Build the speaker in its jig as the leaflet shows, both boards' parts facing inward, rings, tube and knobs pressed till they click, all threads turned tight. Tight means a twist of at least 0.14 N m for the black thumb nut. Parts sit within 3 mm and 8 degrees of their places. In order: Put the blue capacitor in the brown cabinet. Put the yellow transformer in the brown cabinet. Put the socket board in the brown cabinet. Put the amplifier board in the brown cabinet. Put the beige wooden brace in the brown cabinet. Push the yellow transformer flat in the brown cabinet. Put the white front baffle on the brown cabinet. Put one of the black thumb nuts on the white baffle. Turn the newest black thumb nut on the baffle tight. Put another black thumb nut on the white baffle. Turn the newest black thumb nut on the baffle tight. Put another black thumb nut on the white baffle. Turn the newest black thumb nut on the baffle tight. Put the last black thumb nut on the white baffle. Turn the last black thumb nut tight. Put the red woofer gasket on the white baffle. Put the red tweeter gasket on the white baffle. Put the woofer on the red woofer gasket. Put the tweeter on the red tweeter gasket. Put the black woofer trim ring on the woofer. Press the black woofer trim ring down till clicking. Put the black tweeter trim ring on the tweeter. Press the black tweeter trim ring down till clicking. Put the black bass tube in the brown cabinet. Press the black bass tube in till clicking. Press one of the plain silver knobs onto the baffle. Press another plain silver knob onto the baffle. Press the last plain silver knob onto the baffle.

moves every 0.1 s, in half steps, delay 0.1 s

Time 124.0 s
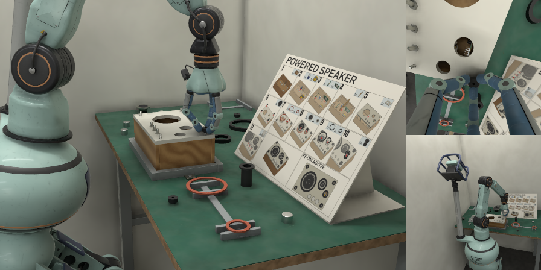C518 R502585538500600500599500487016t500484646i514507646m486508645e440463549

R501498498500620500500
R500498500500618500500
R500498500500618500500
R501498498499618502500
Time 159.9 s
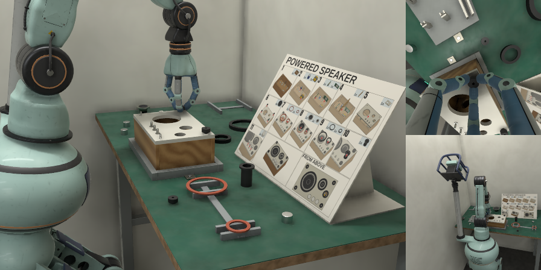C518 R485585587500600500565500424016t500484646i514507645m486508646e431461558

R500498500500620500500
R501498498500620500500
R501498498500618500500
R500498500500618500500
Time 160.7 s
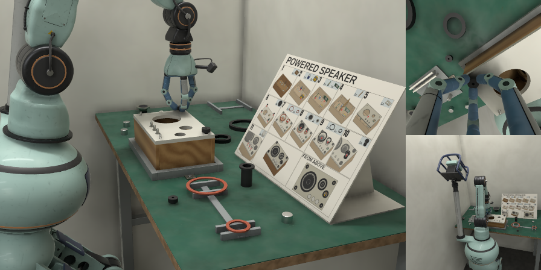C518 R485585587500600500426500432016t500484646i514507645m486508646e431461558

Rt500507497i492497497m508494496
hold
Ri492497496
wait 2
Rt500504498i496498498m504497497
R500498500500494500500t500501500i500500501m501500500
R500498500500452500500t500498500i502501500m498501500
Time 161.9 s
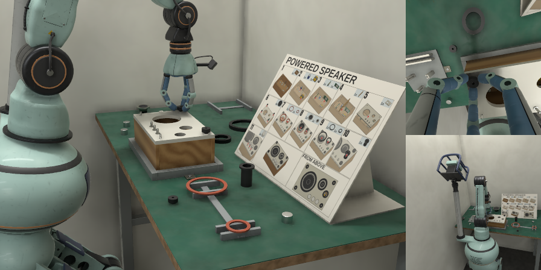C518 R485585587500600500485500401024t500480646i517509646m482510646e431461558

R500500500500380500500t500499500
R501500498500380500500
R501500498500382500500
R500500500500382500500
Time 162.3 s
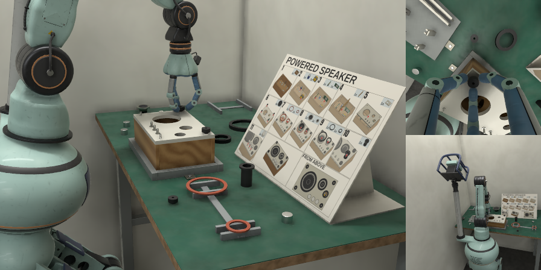C518 R485585587500600500568500427027t500479646i518510646m481511646e431461558

R500500500500382500500
R500500500502382501500
R500500500501382503500
R500500500500382500500
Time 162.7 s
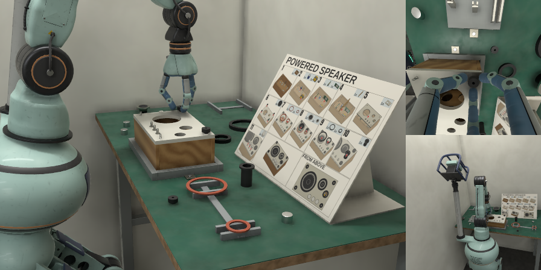C518 R485585587500600500600500497027t500478646i519510646m481511646e431461558

R500500500500382500500
R500500500500382500500
R500500500500382500500
R500500500500380500500
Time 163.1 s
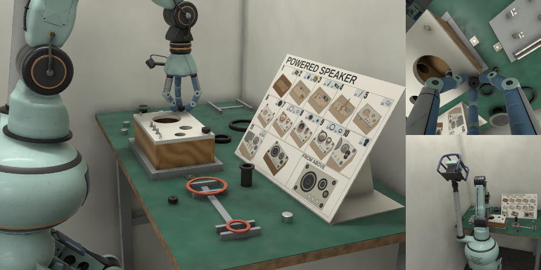C518 R485585587500600500557500582027t500478646i519510646m481511646e431461558

R500500500500380500500
R500500500500380500500
R500500500500382500500
R500500500500384500500
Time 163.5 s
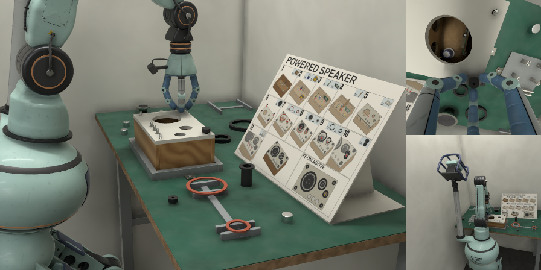C518 R485585587500600500470500595027t500478646i519510646m481511646e431461558

R500500500500382500500
R500500500500380500500
R500500500500382500500
R500500500502382501500
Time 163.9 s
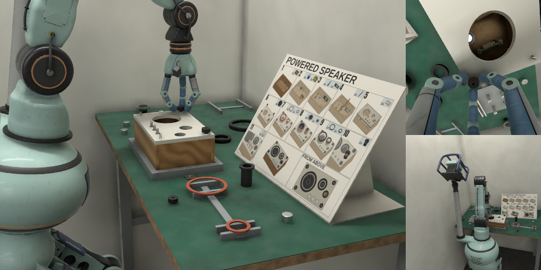C518 R485585587500600500407500537027t500478646i519510646m481511646e431461558

R500500500502388501500
R500500500500432500500
R500500500500476500500
hold
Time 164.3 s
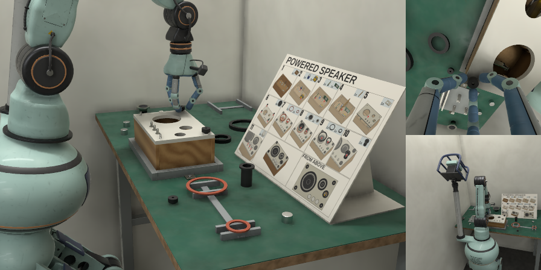C518 R485585587500600500403500474027t500478646i519510646m481511646e431461558

R500500500
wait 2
Rt500504500i497499500m504498500
R500500500500502500500
Rm504498500
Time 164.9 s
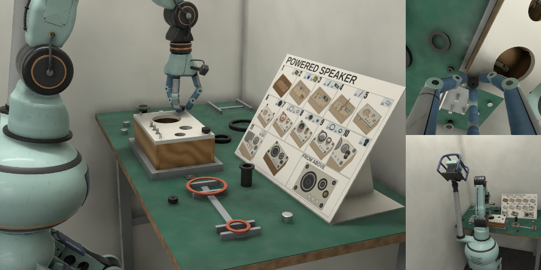C518 R485585587500600500403500474024t500480646i518510646m482510646e431461558

R500500500500508500500t500504500i497498500m504498500
R500500500500550500500t500501500i499499500m503499499
R500500500498594499500t500504498i494497497m507496496
R500500500498614499500t500505497i492496496m508494495
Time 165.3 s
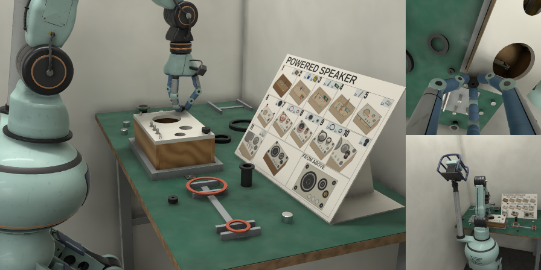C518 R485585587500600500400500499019t500483646i515509646m485510647e431461558

R500500500500620500500t500507497i492495496m509492495
R502500501500620500500t500508496i491495495m509492494
R502500501500618500500t500509496i490494495m510491494
R501498498500618500500t500509496i489494494m512490493
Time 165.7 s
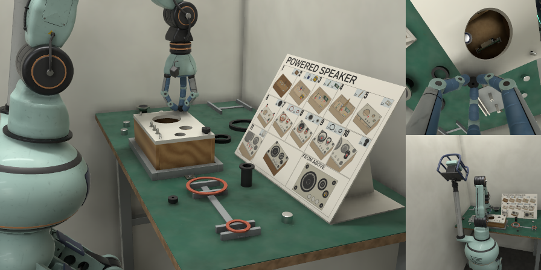C518 R485585587500600500429500570016t500484646i514508645m487509646e431461558

R501498498500618500500m511490493
R500500500498620499500
R500498500498620499500i489493494m511489493
R501498498500620500500
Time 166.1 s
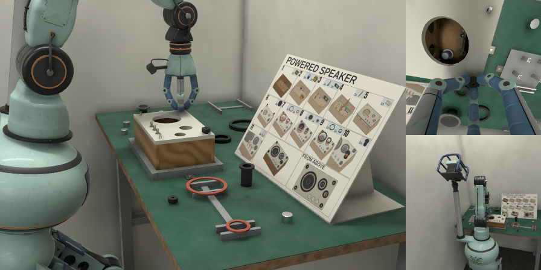C518 R485585587500600499521500598016t500484646i513508645m487509646e431461558

R501500498500620500500
R501498498500618500500
R501498498500620500500
R499500497500618500500
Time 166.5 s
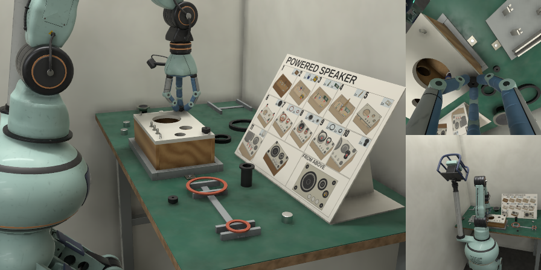C518 R485585587500600500589500545016t500484646i514508645m487509646e431461558

R498498499500620500500
R498498499500618500500t500510495m509489493
R500498500500620500500
R500498500500620500500
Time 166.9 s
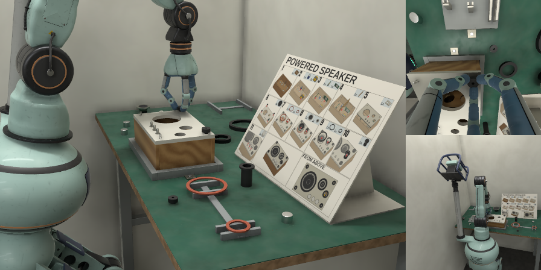C518 R485585587500600500595500468016t500484646i514508645m487509646e431461558

R498498499500618500500
R498498499500620500500
R500498500500620500500
R500498500498618499500
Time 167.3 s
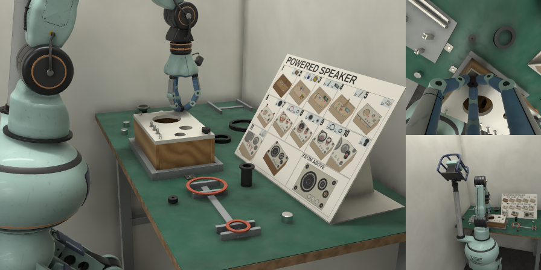C518 R485585587500600500523500403016t500484646i513508645m486508646e431461558

R499498502498618499500
R499498502500620500500i491493495
R500498500500610500500
R500498500500568500500
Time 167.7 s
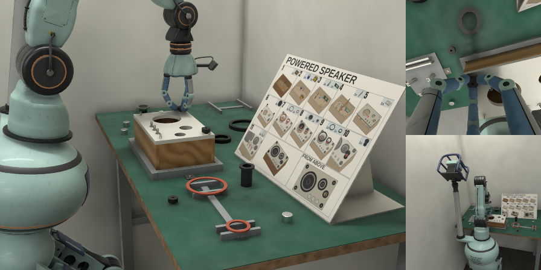C518 R485585587500600500439500421016t500484646i513508645m486508646e431461558

R499498502500524500500
Rt500509496i493494496m508491495
R502498501t500507496i495496497m506492496
Rt500508496i494495496m507491495
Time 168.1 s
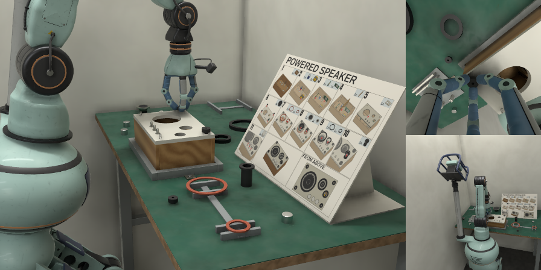C518 R485585587500600500424500435016t500484646i513508645m486508646e431461558

Rt500509495i492494495m509490494
Rt500508497i493495496m508492495
Rt500503499i498498499m503497499
R500498500500492500500t500499500i501501500m499501500
R500498500500452500500t500497500i503502500m497502500
R500500500500408500500
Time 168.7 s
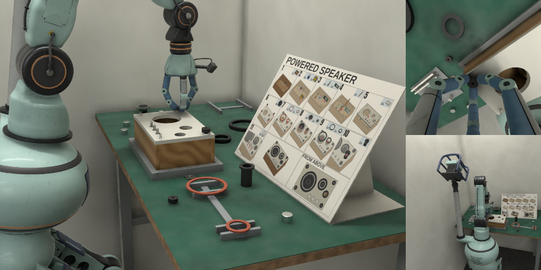C518 R485585587500600500429500429019t500482646i514509646m485509647e431461558

R499500502500386500500i502500500
R500500500500382500500m499500500
R500500500500382500500t500499500i502500501m499501500
R500500500502382501500i502501501m499501500
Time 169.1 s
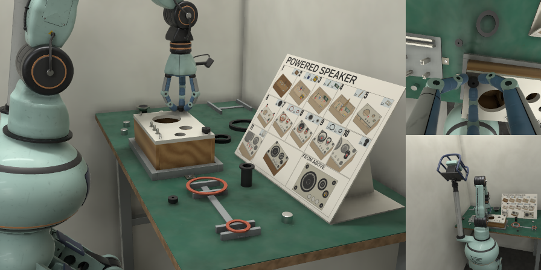C518 R485585587500600499518499402023t500480646i517509645m483510646e431461558

R500500500502382501500t500498501
R501500498500382500500i502501501
R500500500500380500500m499500500
R500500500500382500500
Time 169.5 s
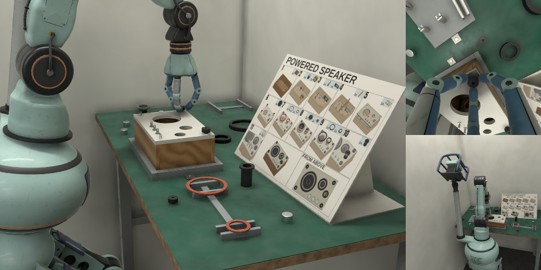C518 R485585587500600500588500452027t500478647i519510647m482511646e431461558

R500500500500382500500
R500500500500380500500
R500500500502382501500
R500500500500382500500
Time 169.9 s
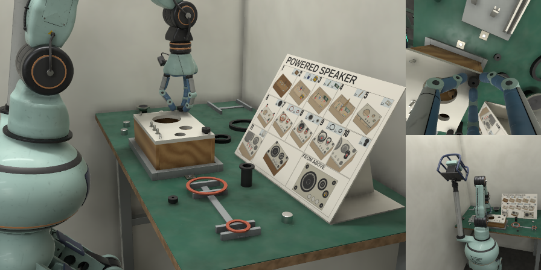C518 R485585587500600500592500538027t500478647i519510647m481511646e431461558

R500500500500380500500
R500500500500382500500
R500500500500382500500
R500500500500382500500
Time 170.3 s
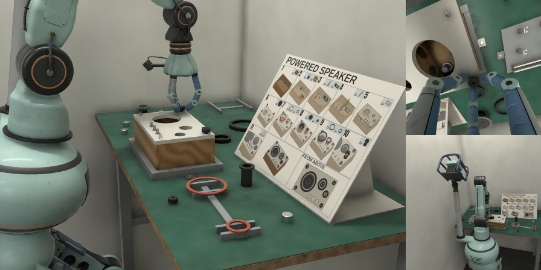C518 R485585587500600500527500596027t500478647i519510647m481511646e431461558

R500500500500382500500
R500500500500382500500
R500500500500382500500
R500500500500382500500
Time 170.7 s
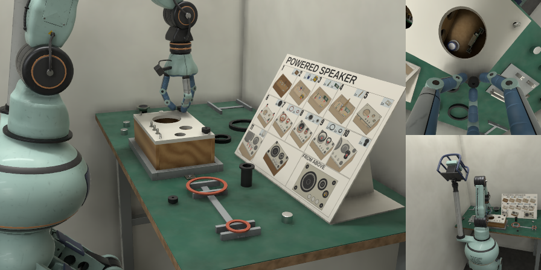C518 R485585587500600500451500587027t500478647i519510647m481511646e431461558

R500500500500382500500
R500500500500382500500
R500500500500380500500
R500500500500388500500
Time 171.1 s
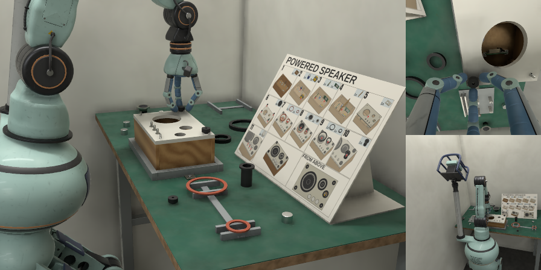C518 R485585587500600500401500517027t500478647i519510647m481511646e431461558

R500500500500430500500
R500500500500476500500
hold
hold
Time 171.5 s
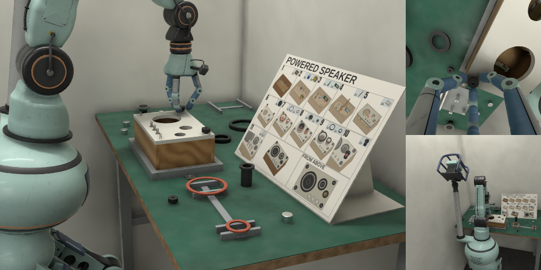C518 R485585587500600500403500474027t500478647i519510647m481511646e431461558

R500500500500502500500t500505500i495498500m504498500
hold
Rt500505500i495497500
R500502500500508500500t500501499i498499499m501500500
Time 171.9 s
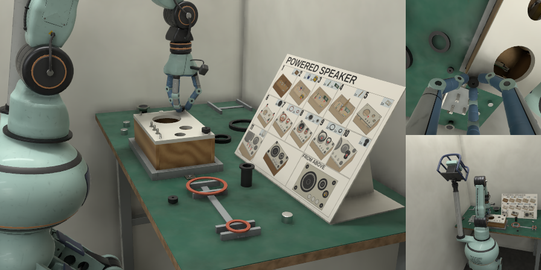C518 R485585587500600500403500475020t500482647i515509647m484509646e431461558

R500502500500550500500t500504498i495497497m504498498
R500500500500596500500t500507497i491495495m508495496
R500500500500614500500t500509496i488495494m510493494
R500500500500618500500t500509496i487495494m511492494
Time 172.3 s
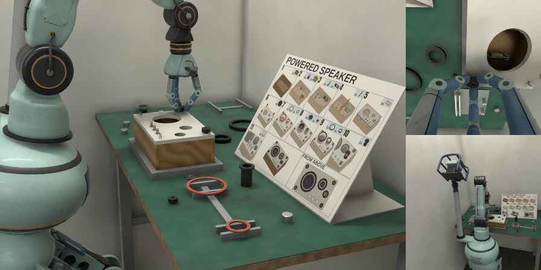C518 R485585587500600500406500533016t500484646i514507646m486509646e431461558

R500500500500618500500t500509496i486494493m512492493
R502498501498618499500t500509495i485494492m512491492
R502498501498620499500m512491493
R502500501500620500500
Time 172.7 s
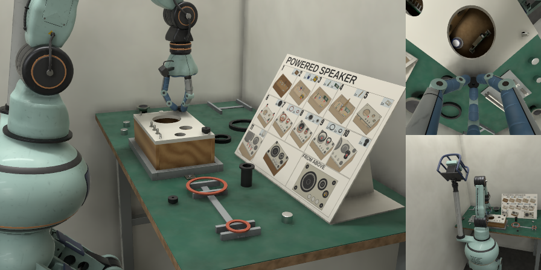C518 R485585587500600499466501594015t500485645i514507646m486509645e431461558

R502498501500620500500
R502498501500618500500
R502498501500618500500
R500498500500618500500
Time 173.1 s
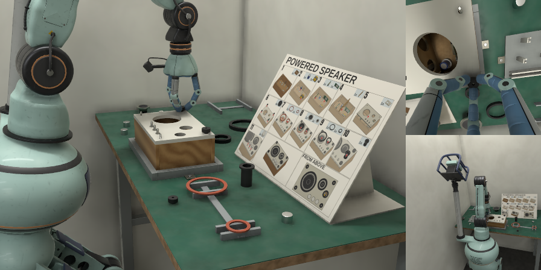C518 R485585587500600500543500590016t500485645i514507646m486509645e431461558

R501498498500618500500t500509496i485495493
R501498498500618500500
R501498498498618499500
R501498498498620499500
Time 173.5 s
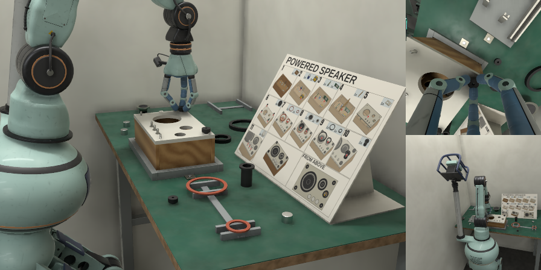C518 R485585587500600500597500523016t500485645i514507646m486509645e431461558

R501498498500618500500
R499498497500618500500i485496492m512491493
R499498497500618500500
R499498497500620500500
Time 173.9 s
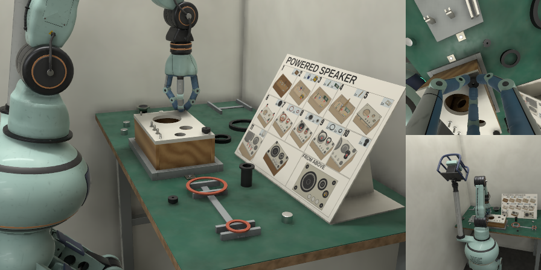C518 R485585587500600500579500439016t500485646i514507646m486508645e431461558

R499498497500618500500
R499498497500620500500
R498498499500618500500
R498498499499620502500
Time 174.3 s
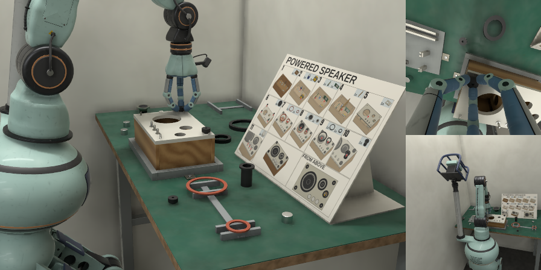C518 R486586587500600500501500400016t500484646i513508646m485508645e431461558

R498498499497618501500
R498498499498610499500
R498498499500570500500
R498498499500524500500
